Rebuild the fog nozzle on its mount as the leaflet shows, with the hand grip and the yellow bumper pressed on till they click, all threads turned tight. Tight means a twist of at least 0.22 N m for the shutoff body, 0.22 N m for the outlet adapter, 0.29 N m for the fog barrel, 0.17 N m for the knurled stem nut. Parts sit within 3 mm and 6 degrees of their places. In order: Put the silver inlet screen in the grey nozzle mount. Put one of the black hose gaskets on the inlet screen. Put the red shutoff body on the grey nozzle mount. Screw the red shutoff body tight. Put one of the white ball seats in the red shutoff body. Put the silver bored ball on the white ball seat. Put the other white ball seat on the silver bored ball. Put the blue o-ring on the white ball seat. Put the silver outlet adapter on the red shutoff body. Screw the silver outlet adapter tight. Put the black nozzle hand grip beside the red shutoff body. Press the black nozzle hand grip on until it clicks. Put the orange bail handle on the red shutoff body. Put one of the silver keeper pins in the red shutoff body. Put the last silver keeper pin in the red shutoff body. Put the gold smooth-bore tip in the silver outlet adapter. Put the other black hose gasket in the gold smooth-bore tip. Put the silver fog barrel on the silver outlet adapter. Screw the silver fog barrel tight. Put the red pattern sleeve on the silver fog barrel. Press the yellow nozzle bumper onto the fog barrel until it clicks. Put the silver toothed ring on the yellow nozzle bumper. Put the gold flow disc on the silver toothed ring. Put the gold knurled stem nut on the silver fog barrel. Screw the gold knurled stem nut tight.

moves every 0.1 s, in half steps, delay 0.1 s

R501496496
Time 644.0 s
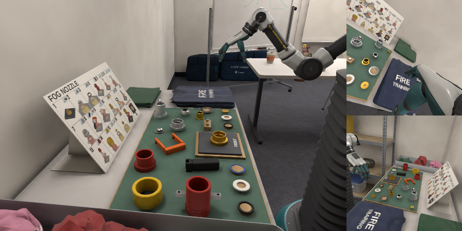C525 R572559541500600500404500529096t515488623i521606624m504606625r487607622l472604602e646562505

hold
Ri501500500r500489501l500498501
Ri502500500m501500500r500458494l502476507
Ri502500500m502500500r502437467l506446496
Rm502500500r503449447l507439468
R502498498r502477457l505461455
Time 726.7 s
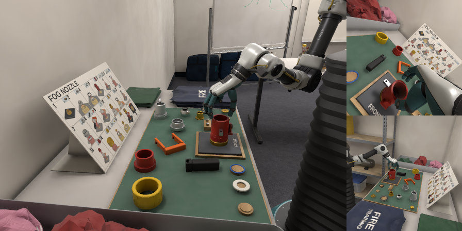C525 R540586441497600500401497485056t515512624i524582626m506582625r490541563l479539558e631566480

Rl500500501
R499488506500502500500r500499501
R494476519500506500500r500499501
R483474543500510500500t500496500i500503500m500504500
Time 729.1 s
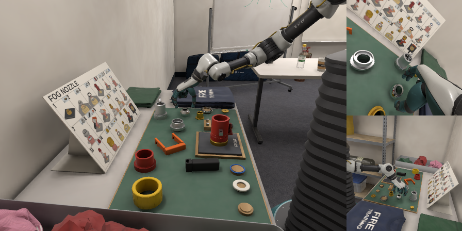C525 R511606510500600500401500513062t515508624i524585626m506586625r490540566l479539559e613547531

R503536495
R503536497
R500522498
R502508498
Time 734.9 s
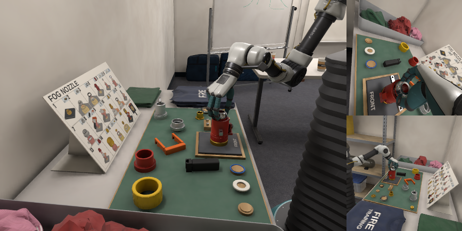C525 R540586441500600500422500438041t514517624i524573625m506574625r490543556l478542551e623564495

Rt501494500i500509500m500508500r500499502l500499501
R502498498i500507500r500496504l501497503
Rt501497500r500499505l500499504
Rr500499503l500499503
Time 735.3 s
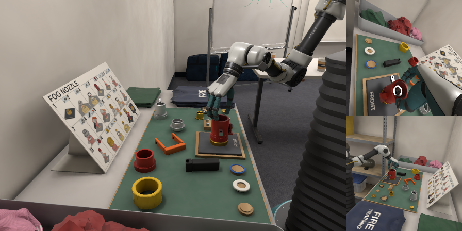C525 R540586441500600500422500438054t515512624i524581625m506581625r490541558l478540553e623564495

Rm501500500r500501505l500499505
hold
Rt500501500l501500504
R502496498r500500502l501500502
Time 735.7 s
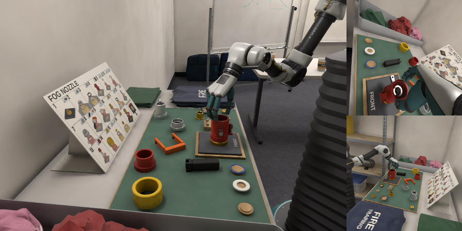C525 R540586441500600500422500438055t515512624i524581625m507582625r490541564l478539558e623564495

hold
R503488495500494500500r500499501
R503476488500486500500r500499501
R502472470500478502500t500496500i500504500m500504500
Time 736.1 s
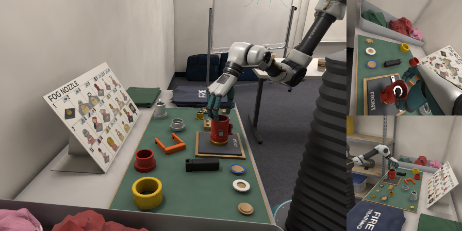C525 R541584440500600500424500435054t515512624i524581625m507582625r490541566l479539560e622564495

R506482442500470502500
R509500418500466500500t500497500i500503500m500503500
R511510402500468500500
R510520398498470500500
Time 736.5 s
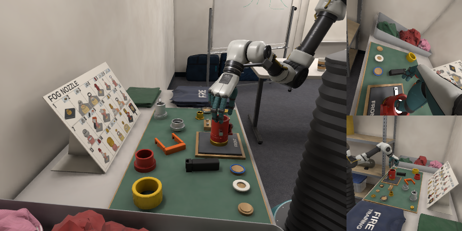C525 R542584425500600500440500420061t515509624i524585625m507585625r490540566l479539560e620563481

R510528398498474502500
R509532402498474502500
R510536404500474502500
R510538406500474502500
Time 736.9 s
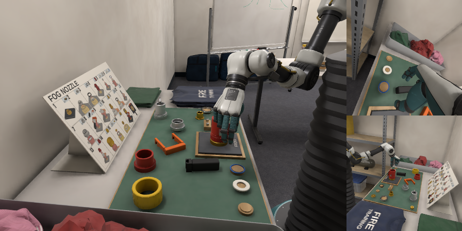C525 R543591405500600499457499410061t515509624i524585625m507585625r490540566l479539560e620559464

R509544408498474502500
R510546414498474502500
R510550426498472502500
R508548442498472502500
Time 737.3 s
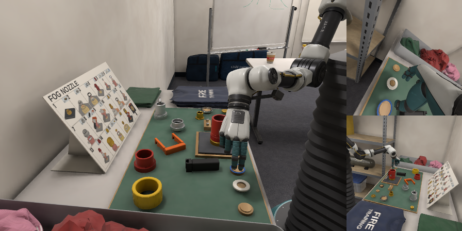C525 R545601387499600498475498403061t515509624i524585625m507585625r490540566l479539560e616552453

R504542464498476502500
R501528484498482500500
R501512496
hold
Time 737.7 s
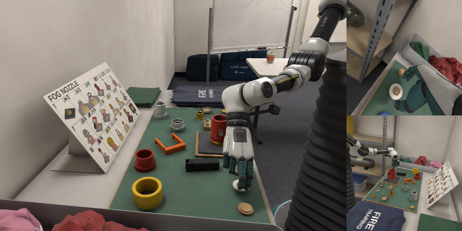C525 R545608382500600497488497401061t515509624i524585625m507585625r490540566l479539560e611546449

hold
hold
hold
R508514502502500502500
R510528502502502502500
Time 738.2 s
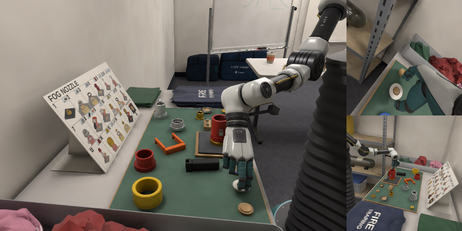C525 R545608382500600497488497401061t515509624i524585625m507585625r490540566l479539560e611546449

R510534502
R504524501
R502512500
R502502500
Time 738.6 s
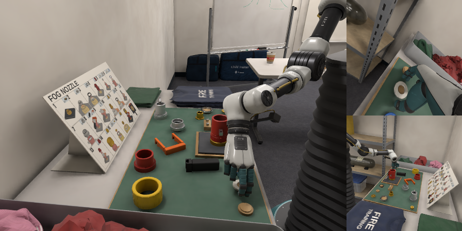C525 R546614382499600498487498401061t515509624i524585625m507585625r490540566l479539560e611546449

hold
Rt500506500i500495500m500495500
hold
Ri500495500m500495500
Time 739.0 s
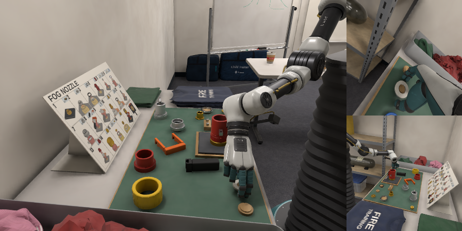C525 R546615382499600498487498401054t515513624i524581625m507581625r490540566l479539560e611546449

Rt500504500i500495500m500495500
Rt500504500i500495500m500495500
Ri500495500m500495500
Rt500504500i500495500m500495500
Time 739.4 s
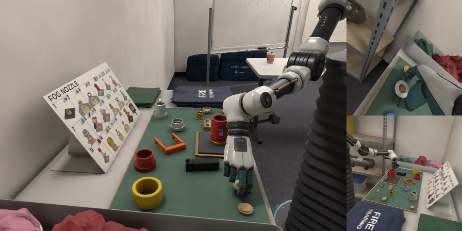C525 R546615382499600498487498401044t515517625i524576625m507576626r490540566l479539560e611546449

Rt500501500i500499500m500499500
Rt500505499i500499499m500498499r500500499l500500499
Rt501510498i499497499m500497498r500500497l500500498
Rt501512498i499495499m499495498l501500497
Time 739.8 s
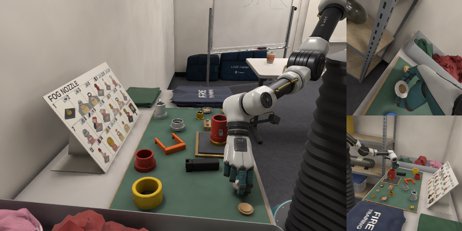C525 R546615382499600498487498401043t515518624i524575625m507575625r490540565l479539559e611546449

Rr500500497
Ri500494500m500494499r500500497l501501497
Rr500500497
Rr500500497l500500498
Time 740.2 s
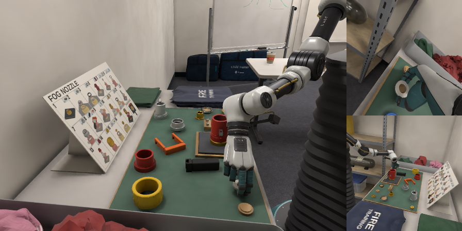C525 R546615382499600498487498401042t515518624i524575626m506575625r490540561l479540555e611546449

R502494500t500511499r500500497l500500498
R502478500
R503458505r500501498l500501498
R502434519
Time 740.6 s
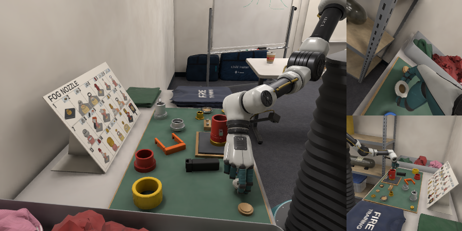C525 R546611383499600498487497401042t515518625i524574626m507575625r491540558l479540553e613547449

R500420537
R497418561t501511498r499501499l500501499
R496424577
R493432591
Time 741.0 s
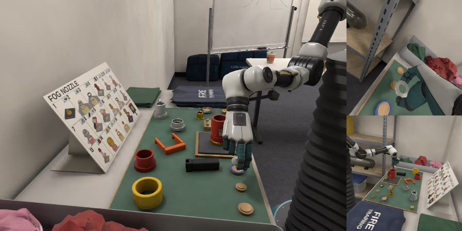C525 R545596394498600497487497401042t515518624i524574626m507575625r490542557l478541552e615553458

R494438597r500501499l500501499
R493446601
R494452603500498498500
R492460605
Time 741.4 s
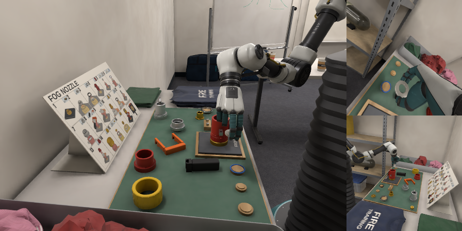C525 R543585414499600497487497401042t515518624i524574626m507575625r490542556l478542551e612557475

R492466607
R494478605
R494490595
R498508567500498500500
